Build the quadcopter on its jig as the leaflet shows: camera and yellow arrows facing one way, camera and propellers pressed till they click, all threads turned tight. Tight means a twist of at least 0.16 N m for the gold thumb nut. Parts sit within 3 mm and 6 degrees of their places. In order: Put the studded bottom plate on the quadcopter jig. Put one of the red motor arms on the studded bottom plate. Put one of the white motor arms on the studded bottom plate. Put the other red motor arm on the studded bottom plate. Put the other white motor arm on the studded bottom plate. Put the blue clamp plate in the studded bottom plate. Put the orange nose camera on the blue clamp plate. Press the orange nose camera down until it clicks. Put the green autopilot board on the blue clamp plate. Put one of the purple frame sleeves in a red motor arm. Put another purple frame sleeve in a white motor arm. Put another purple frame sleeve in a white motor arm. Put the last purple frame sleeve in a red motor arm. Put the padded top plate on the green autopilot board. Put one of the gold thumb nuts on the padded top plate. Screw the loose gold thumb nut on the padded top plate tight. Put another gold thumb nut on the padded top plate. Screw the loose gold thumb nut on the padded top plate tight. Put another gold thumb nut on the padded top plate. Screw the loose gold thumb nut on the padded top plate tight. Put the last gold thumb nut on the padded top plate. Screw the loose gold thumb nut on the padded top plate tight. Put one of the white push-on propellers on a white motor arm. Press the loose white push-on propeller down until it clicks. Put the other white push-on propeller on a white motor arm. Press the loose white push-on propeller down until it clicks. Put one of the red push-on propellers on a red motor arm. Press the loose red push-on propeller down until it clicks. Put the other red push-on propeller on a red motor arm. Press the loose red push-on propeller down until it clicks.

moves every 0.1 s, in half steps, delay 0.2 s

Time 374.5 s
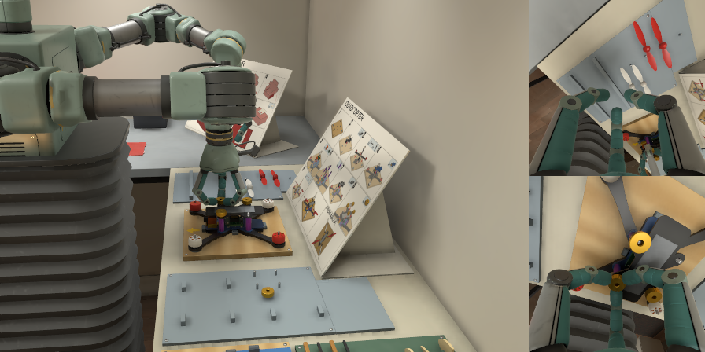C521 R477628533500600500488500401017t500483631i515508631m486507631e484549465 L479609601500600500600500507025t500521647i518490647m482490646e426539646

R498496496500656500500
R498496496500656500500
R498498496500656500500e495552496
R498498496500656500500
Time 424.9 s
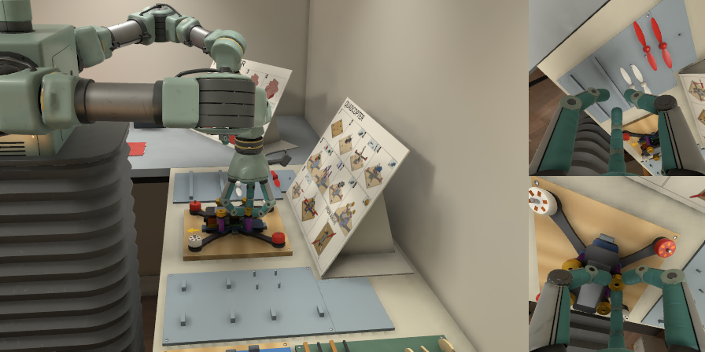C521 R493628519500600500482500402017t500483631i515508631m486508631e484549452 L479609601500600500600500507025t500521647i518490647m482490646e425539646

R498496496500658500500
R498496496500658500500
R498498496500656500500
R498498496500656500500
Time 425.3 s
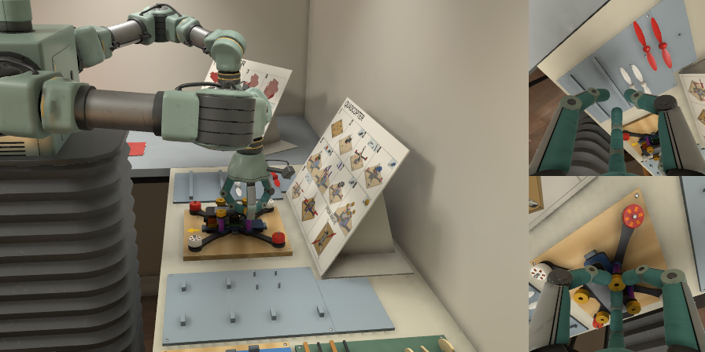C521 R493628519500600500415500448017t500483631i515508631m485508631e483555450 L479609601500600500600500507025t500521647i518490647m482490646e425539646

R498498496500656500500
R498498496500658500500
R496496497500658500500
R496496497500658500500i489493492m512494491e492552502
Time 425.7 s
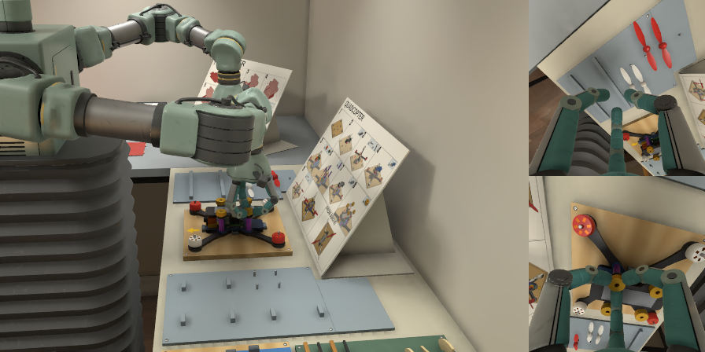C521 R493628519500600500404500529017t500484631i514508631m485508631e483561449 L479609601500600500600500507025t500521647i518490647m482490646e425539646

R496496497500656500500
R496498497500656500500
R496496497500656500500
R496496497500650500500
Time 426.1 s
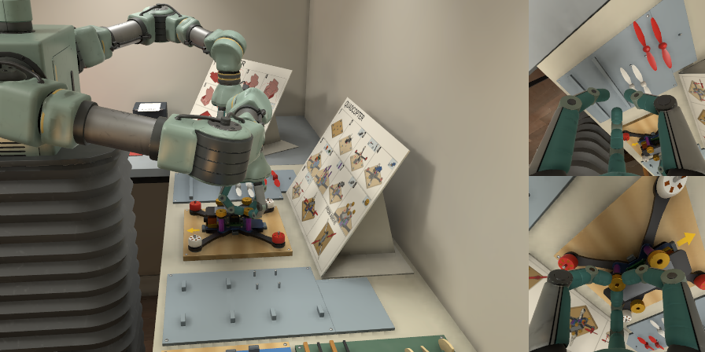C521 R493628519500600500458500591017t500484631i515508631m486508631e482568449 L479609601500600500600500507025t500521647i518490647m482490646e425539646

R496496497500610500500
R496496497500564500500
hold
hold
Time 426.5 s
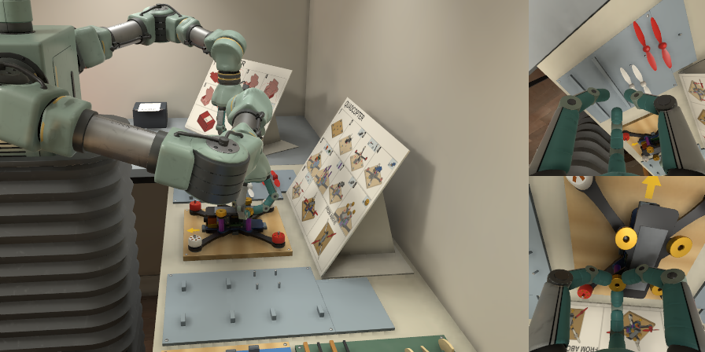C521 R493628519500600500536500593017t500484631i515507631m486509631e480575450 L479609601500600500600500507025t500521647i518490647m482490646e425539646

hold
R497496499502500499500
hold
hold
